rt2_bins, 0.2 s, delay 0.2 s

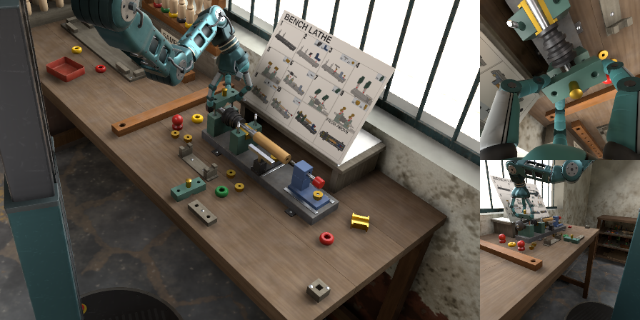R 456 328 153, -1 0 -100, -80 59 1, 70, tips 0 -27 152, 66 38 152, -24 14 152. Base. Camera -12 -1047 1093, 27 72 -64, 95 -30 7

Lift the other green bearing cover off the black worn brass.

0 128 128 128 128 128 128 167 128 128 128 130 129 128 128 128 128 128 128 128
